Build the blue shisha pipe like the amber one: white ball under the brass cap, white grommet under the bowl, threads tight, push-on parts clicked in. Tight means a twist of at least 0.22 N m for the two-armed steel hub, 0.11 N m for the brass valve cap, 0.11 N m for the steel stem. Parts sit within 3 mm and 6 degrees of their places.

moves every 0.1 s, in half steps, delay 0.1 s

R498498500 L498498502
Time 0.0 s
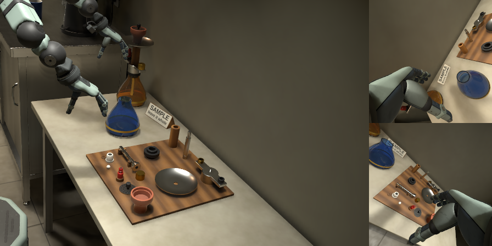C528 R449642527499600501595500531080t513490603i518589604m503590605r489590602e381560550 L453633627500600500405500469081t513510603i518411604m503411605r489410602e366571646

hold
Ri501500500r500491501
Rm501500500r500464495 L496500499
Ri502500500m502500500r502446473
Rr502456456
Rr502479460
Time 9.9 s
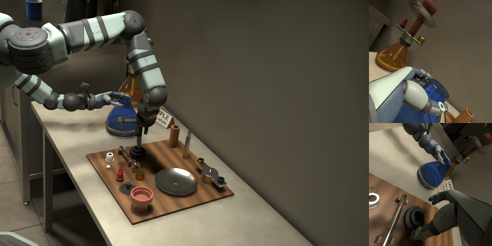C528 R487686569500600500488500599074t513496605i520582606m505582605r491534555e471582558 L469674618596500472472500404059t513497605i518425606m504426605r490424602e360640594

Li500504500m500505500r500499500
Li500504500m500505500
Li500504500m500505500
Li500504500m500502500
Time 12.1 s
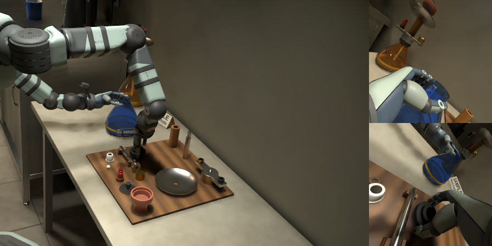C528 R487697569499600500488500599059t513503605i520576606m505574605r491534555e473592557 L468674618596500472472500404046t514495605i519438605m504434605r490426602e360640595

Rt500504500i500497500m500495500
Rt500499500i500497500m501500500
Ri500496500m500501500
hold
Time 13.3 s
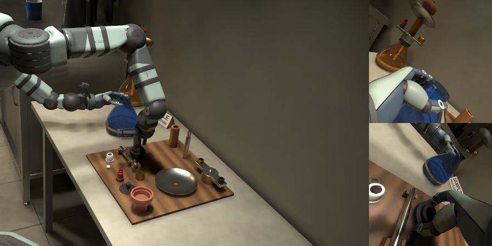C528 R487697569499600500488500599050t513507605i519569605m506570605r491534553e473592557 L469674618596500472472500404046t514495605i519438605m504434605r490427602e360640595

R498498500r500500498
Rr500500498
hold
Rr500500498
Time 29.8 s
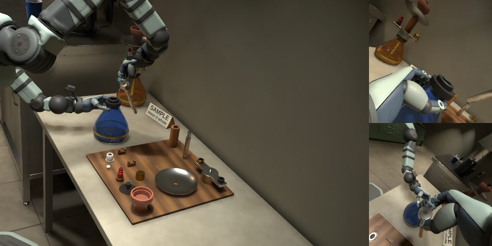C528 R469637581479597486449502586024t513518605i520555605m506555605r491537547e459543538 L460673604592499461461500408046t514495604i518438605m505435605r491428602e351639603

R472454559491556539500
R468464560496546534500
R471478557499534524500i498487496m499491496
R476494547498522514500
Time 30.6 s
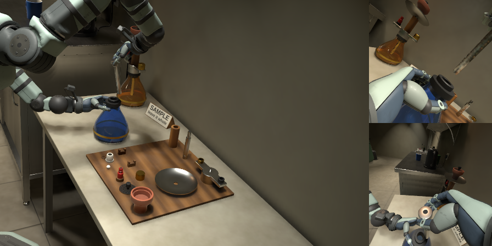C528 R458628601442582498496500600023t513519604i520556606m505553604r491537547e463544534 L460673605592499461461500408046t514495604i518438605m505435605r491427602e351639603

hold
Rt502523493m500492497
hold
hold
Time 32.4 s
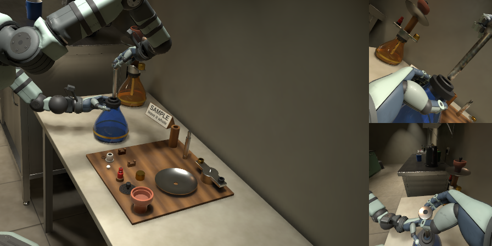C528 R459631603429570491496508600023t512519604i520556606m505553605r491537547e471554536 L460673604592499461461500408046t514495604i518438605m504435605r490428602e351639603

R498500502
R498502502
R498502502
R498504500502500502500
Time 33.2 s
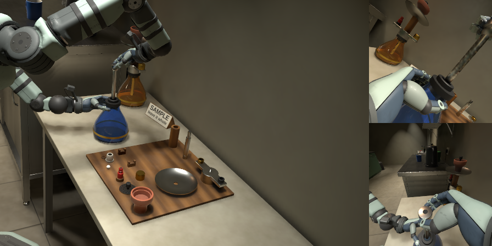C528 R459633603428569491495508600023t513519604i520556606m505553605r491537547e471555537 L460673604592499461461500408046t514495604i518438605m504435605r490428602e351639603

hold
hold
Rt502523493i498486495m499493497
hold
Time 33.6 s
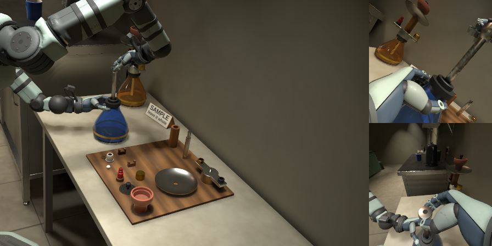C528 R459634603428569491496508600023t513519604i520556606m505553605r491537547e472556537 L460673604592499461461500408046t514495604i518438605m504435605r490428602e351639603

R498502500
R498516500
R500532500
R500550500502500500500
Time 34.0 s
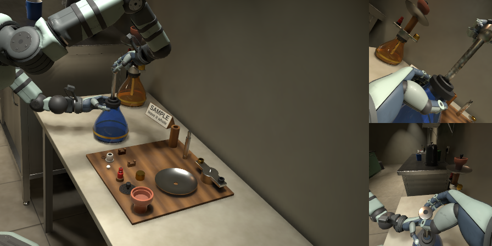C528 R459635603428569491496508600022t511519604i520556605m504553605r491537547e472557538 L460673604592499461461500408046t514495604i518438605m504435605r490428602e351639603

R498564498
R498572498
R500572500
R500566500502500500500
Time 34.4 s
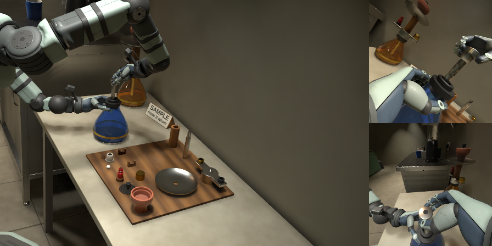C528 R459650603428569492495507600022t511519604i520556605m504553605r491537547e476568543 L460673604592499461461500408046t514495604i518438605m504435605r490428602e351639603

R500558498
R498538498
R498518500
hold
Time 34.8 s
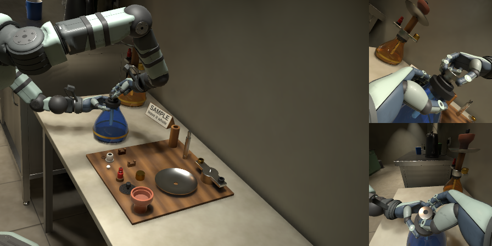C528 R459661603428569492495506600022t511519604i520555605m504552604r491537547e477575545 L460673604592499461461500408046t514495604i518438605m504435605r490428602e351639603

Rt504524493m500495499
hold
hold
R500506500496502499500t502519495i498490497m500497500
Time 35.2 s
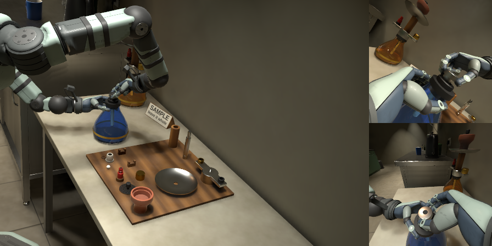C528 R459661603428569493495506600022t513518605i520555605m505551603r491537547e478575545 L460673604592499461461500408046t514495604i518438605m504435605r490428602e352640603

Rt500507499i499497499m500499500
Rt499500500i500501500m500501500
R500506500500500500500
R500504500t500501500i500502500m500503501
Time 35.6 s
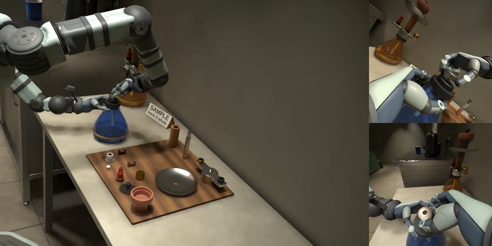C528 R459661603428569493496507600024t513515605i520555605m505550603r491537547e477575545 L460673604592499460460500408046t514495604i518438605m504435605r490428602e352640603

Rt500501499i500502500
Rt500499499i500504500m500506501
Rt500497499i500507500m499514502r500499502
Rt500495499i500510500m500521503r500499504
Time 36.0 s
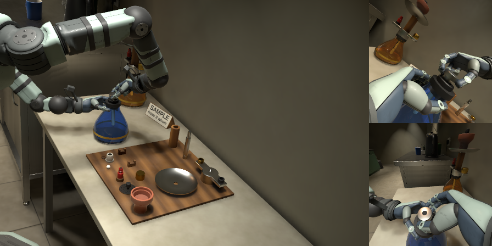C528 R459661603428569493496506600027t512513605i520557605m505550602r491537547e478575545 L460673604592499460460500408046t514495604i518438605m504435605r490428602e352640603

Rt500494500i500510500m500526503r500499504
R500498500t500497500m500524503r500499505
R500484500t500499501m500505501r500499504 Li499522494m499511497r499505499
R506470497m500495500r500499504
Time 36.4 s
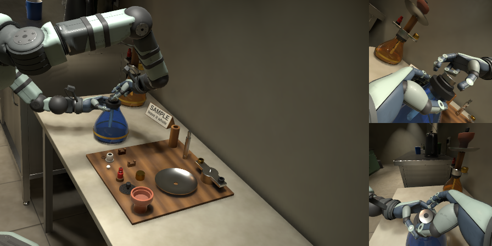C528 R459661603428569493496506600051t512508604i520568605m505575605r491535551e478575545 L460673604592499460460500408046t514495604i519438605m504435605r490428602e352640603

R515460494t500501500
R532458484501506496500
R550462468499512490500t500498500i500503500m500501500
R572474453500520482500t500494500i500506500m500506500 Lt500454487i498523492m500511497r500506500
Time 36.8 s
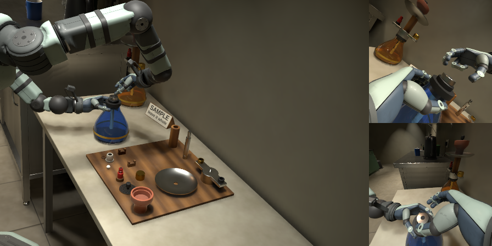C528 R463654602429570494498506600048t512509604i520569605m505570605r491534555e477570541 L460673603591498460460500409046t517497604i519439606m504436605r490429601e352639603

R588490443499526478500t500491500i500509500m500509500
R595504435497532475500t500489500i500511500m500511500 Lt504455488
R595512431496534471500t500491500i500509500
R598520430494534471500
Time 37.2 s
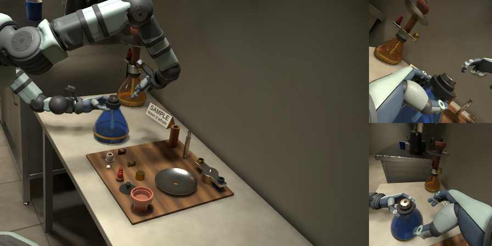C528 R482652590440580506518506598065t512500605i520579605m505579605r491534555e477562531 L460674604592499461461501408046t515496604i518439606m504435605r490428602e352640603

R597522432492534471500 Lt501455488
R595526433491534473500
R593528435489534472500
R593532435487534474500
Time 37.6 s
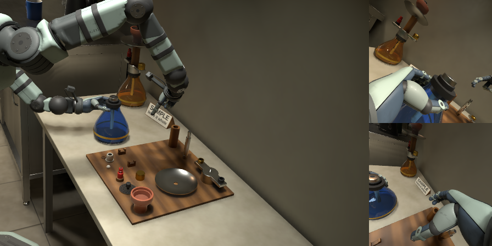C528 R505657576461591515544504590076t512495604i520584605m505583605r491534555e478560526 L460674604592499460460501408046t515496604i518439606m504435605r490428602e352640602

R593532437485534474500
R595536435483536474500
R593540437481536477500
R592546439482532480500
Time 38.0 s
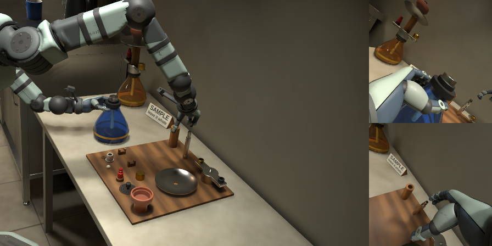C528 R527665562483598512566502575076t512495604i520584605m505583605r491534555e480563525 L460674604592499460460501408046t515496604i518439605m504436605r490428602e352640603

R588550443484528482500
R575552451488522486500
R560550459491514491500
R538538473495506495500
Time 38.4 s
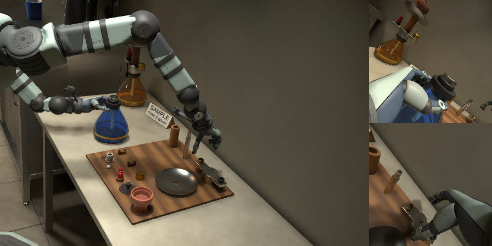C528 R547676550497600502581501559076t512495604i520584605m505583605r491534555e484575525 L460674604592499461461501408046t515496604i518439605m504436605r490428602e351640603

R522526483
R509512493500502498500
hold
hold
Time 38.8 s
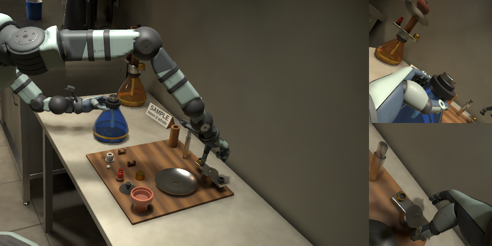C528 R553682545500600500583500556076t512495604i520584605m505583605r491534555e486583523 L460674604592499461461501408046t516496604i518439605m504436605r490428602e351640603

hold
hold
hold
R498498502
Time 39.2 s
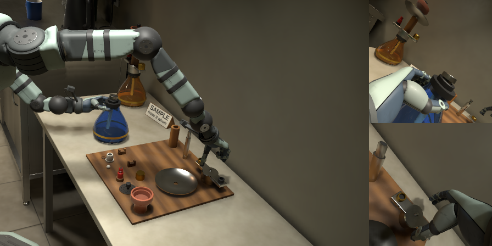C528 R553682545500600500583500556076t512495604i520584605m505583605r491534555e486583524 L460674604592499461461501408046t516496604i518439605m504436605r490428602e351640603

hold
hold
hold
hold
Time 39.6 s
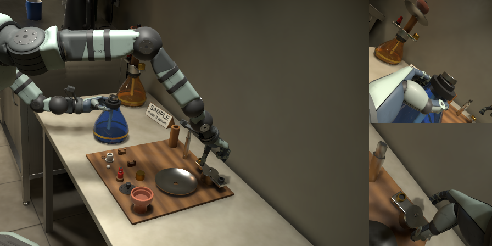C528 R553682546500600500583500556076t512495604i520584605m505583605r491534555e486583524 L460674604592499460461501408046t516496604i518439605m504436605r490429602e352640602

hold
hold
hold
hold
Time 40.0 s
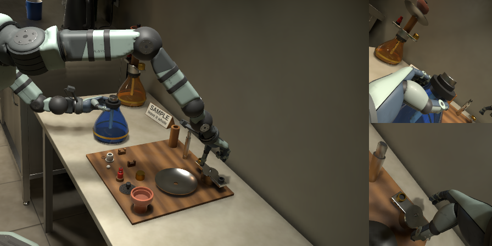C528 R553682546500600500583500556076t512495604i520584605m505583605r491534555e486583524 L460674604592499460461501408046t516496604i518439605m504436605r490429602e352640602

R498504502
R498510502
R498520504
R495528505500502500500
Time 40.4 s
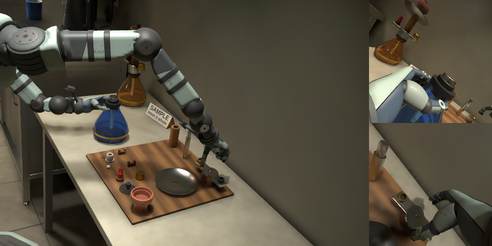C528 R553683546500600500583500556076t512495604i520584605m505583605r491534555e486584524 L460674604592499461461501408046t516496604i518439605m504436605r490429602e352640602

R496532503
R498534502t501502500i500497500m500498500
R498534500t501505500i500494500m500494500
R498530500i500494500
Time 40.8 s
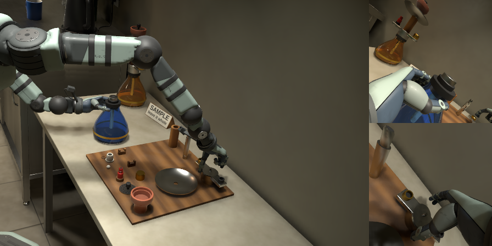C528 R553691547500600500583500556075t512495605i520583605m505583605r491534555e487590525 L460674604592499460461501408046t516496604i518439605m504436605r490429602e352640602

R498522502t500504500i500494500m500495500
R498514502t500505500i500494500m500495500
R498506500t500505500i500494500m500495500
Rt500505500i500494500m500495500
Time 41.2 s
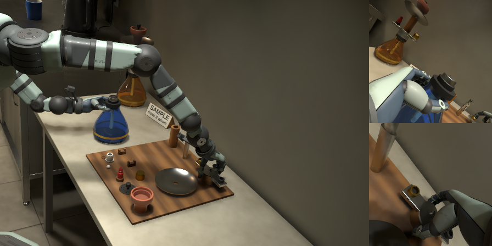C528 R552696547500600500583500556060t513502605i520574605m505575605r491534555e487596525 L460674604592499461461501408046t516496604i518439605m504436605r490429602e352640602

Rt500504500i500494500m500495500
Rt500504500i500498500m500495500
Rt500501500m501500500
Rt500513500i499494500m500495500r500500499
Rt501526497i499488499m500490498r500500498
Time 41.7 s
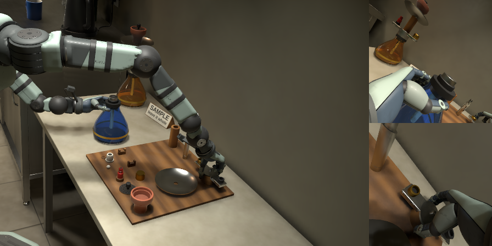C528 R553696547500600500583500556054t513504605i520571605m505571605r491534555e487596525 L460674604592499461461501408046t516496604i518439605m504436605r490429602e352640602

Rt502534494i499484498m500485497
Rt502532494i499484498r500500498
Rt502533493i498482497m500483496r500500498
Rt502532493r500500498
Rr500500498
hold
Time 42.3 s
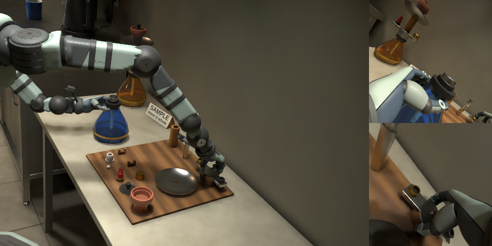C528 R553696547500600500583500556050t513507605i521569605m505571605r491534551e487596525 L460674604592499461461501408046t516496604i518439605m504436605r490429602e352640602

R498490500t503532493r500500498
R496480501
R489458507498494500500
R478438511498486500500r500501498
R459418523500470500500
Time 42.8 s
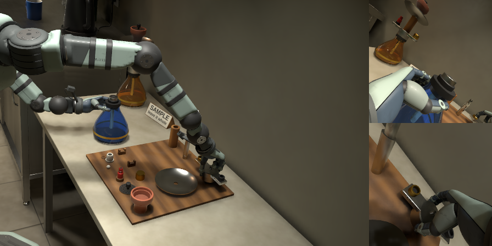C528 R552693547500600500582500557050t513507605i521569605m505571605r491534549e487592525 L460674604592499461461501408046t516496604i518439605m504436605r490429602e351640603

R439410535500454500500
R422412547500438500500
R408420555500428500500
R402432560500426502500
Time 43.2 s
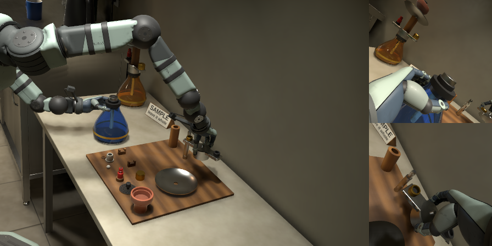C528 R538673556501600500554500584050t513507605i520569605m505571605r491535548e482571528 L460674604592499461461501408046t516496604i518439605m504436605r490429602e352640602

R397438564500426502500
R393444563500426502500
R391448565500426502500
R389454567500424502500
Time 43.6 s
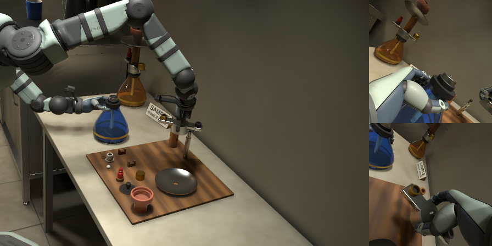C528 R519661567500600500509500600050t513507605i520569605m505570605r491535548e477563534 L460674604592499461461501408046t516496604i518439605m504436605r490429602e352640602

R387456568500424500500
R387462568500426500500
R384464570500424502500
R387472568500428502500
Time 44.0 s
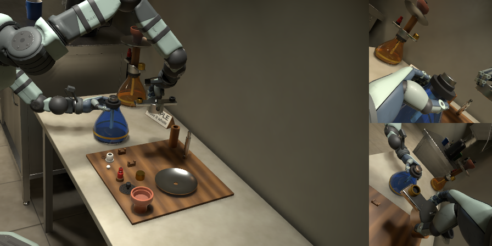C528 R494652581501600500455500589050t513507605i520569605m505570605r491535548e468556546 L460674604592499461461501408046t516496604i518439605m504436605r490429602e352640602

R387478568500432502500
R393492565500446500500
R402506560500458500500
R422520545500476500500
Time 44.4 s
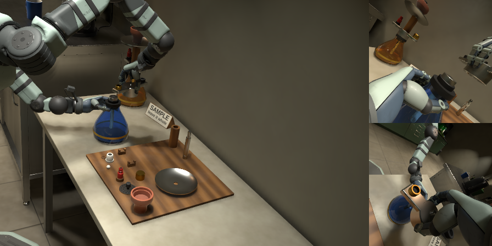C528 R471648595500600500418500557050t513507605i520569605m505570605r491535548e456555558 L460674604592499461461501408046t516496604i518439605m504436605r490429602e352640602

R446528529500488500500
R472524515
R489514505
R496506501
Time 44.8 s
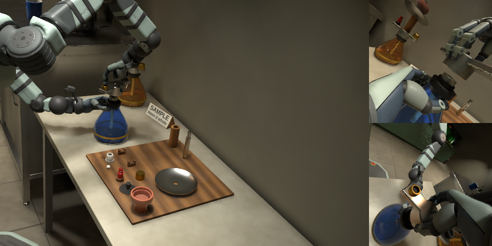C528 R458653602500600500411500547050t513507605i520569605m505570605r491535548e451558565 L460674604592499461461501408046t516496604i518439605m504436605r490429602e352640602

R498500500
hold
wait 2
R497504496
R495512491
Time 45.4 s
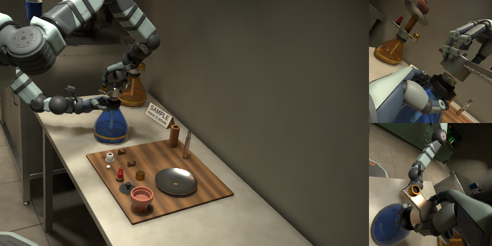C528 R458654603500600500412500547050t513507605i520569605m505570605r491535548e451559565 L460674604592499461461501408046t516496604i518439605m504436605r490429602e352640602

R497516492502500502500
R499514496
R498512498500500500500
R496510499
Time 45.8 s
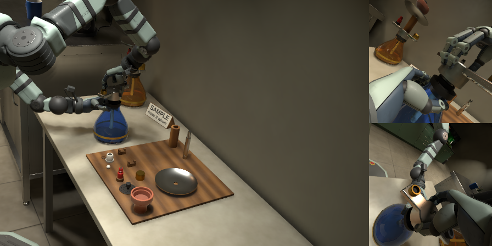C528 R458658601499600501412499547050t513507605i520569605m505570605r491535548e452561566 L460674604592499461461501408046t516496604i518439605m504436605r490429602e352640602

R496508499
R498508500
hold
R498504500
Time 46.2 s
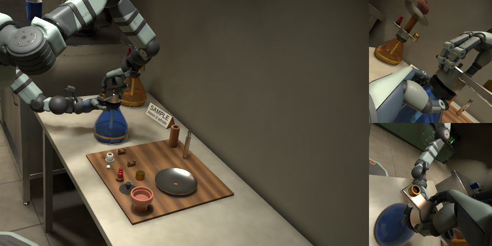C528 R458660601499600501412499547050t513506605i520569605m505570605r491535548e452562567 L460674604592499461461501408046t516496604i518439605m504436605r490429602e352640602

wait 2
R498500500
R498496500t501534493i498484498m500485497r500501499
R498496502
R496498503
R495498505
hold
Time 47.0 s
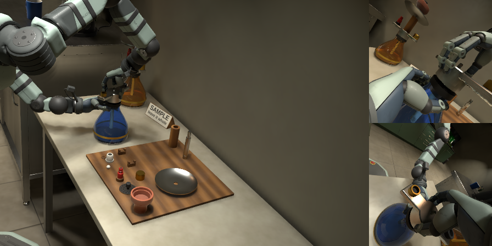C528 R458659601499600500412499547050t513506605i521569605m505570605r491536547e452562567 L460674604592499461461501408046t516496604i518439605m504436605r490429602e352640602

R498500502
R498502500
R498502500
R498504500
hold
R498504500
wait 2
R498500500
R498496500
R498496502
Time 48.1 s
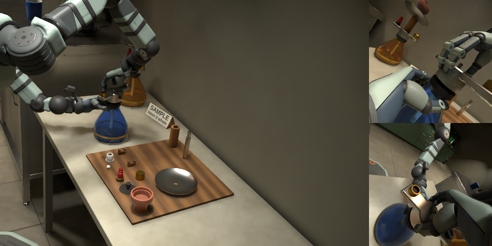C528 R458659602499600501412499547050t513506605i521569605m505570605r491536547e452562567 L460674604592499461461501408046t516496604i518439605m504436605r490428602e352640602

R496498503
R495498505
R495498505
R498500504
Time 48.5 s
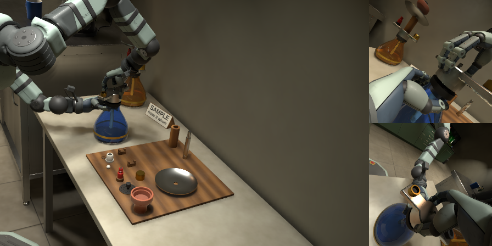C528 R458659602499600500412499547050t514506605i521568605m505570605r491536547e452562567 L460674604592499461461501408046t516496604i518439605m504436605r490428602e352640603

R498500500
R498502500
R498504500
hold
R498504500
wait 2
R498500500t500533493
R498498500
R496498501
R496498503
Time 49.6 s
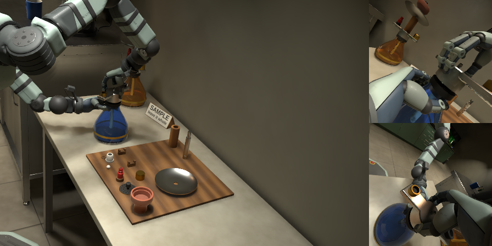C528 R458659602499600500412499547050t513506605i521568605m505570605r491536547e452562567 L460674605592499461461501408046t516496604i518439605m504436605r490428602e352640603

R495498505
R495498505
R496500503
R498502502
R498502500
R498504500
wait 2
R498498502
R498492502
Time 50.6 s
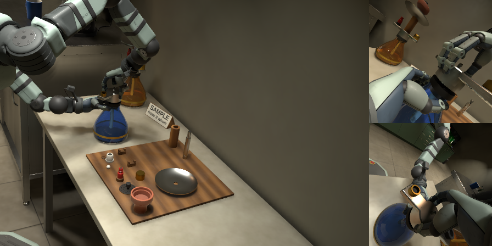C528 R458660602499600501412499547050t513506605i521568605m505569605r491536547e452562567 L460674605592499461461501408046t516496604i518439605m504436605r490428602e352640603

R498486502
R496480499
R496480499
Rt502534493
